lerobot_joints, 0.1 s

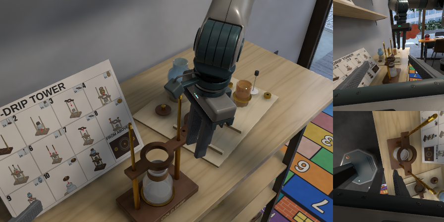R joints 102 9 -109 120 -93 69 47, 448 43 1060, 8 3 -100, 89 -45 6, 30. L joints -2 67 -7 97 152 -69 86, 484 358 1112, 19 -98 -10, -98 -19 0, 128. Torso joints 839. Camera 189 480 1611, 46 -59 -67, -78 -62 1
{"right_j1.pos": 102.5, "right_j2.pos": 9.4, "right_j3.pos": -108.9, "right_j4.pos": 120.0, "right_j5.pos": -92.9, "right_j6.pos": 69.0, "right_j7.pos": 46.9, "right_grip.pos": 23, "left_j1.pos": -1.6, "left_j2.pos": 67.4, "left_j3.pos": -7.0, "left_j4.pos": 97.4, "left_j5.pos": 151.8, "left_j6.pos": -69.2, "left_j7.pos": 86.5, "left_grip.pos": 100, "t1.pos": 839.3}

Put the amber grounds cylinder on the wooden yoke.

{"right_j1.pos": 103.3, "right_j2.pos": 15.4, "right_j3.pos": -110.3, "right_j4.pos": 126.2, "right_j5.pos": -97.3, "right_j6.pos": 69.6, "right_j7.pos": 58.6, "right_grip.pos": 23, "left_j1.pos": -1.7, "left_j2.pos": 67.4, "left_j3.pos": -6.9, "left_j4.pos": 97.5, "left_j5.pos": 151.8, "left_j6.pos": -69.1, "left_j7.pos": 86.4, "left_grip.pos": 100, "t1.pos": 839.3}
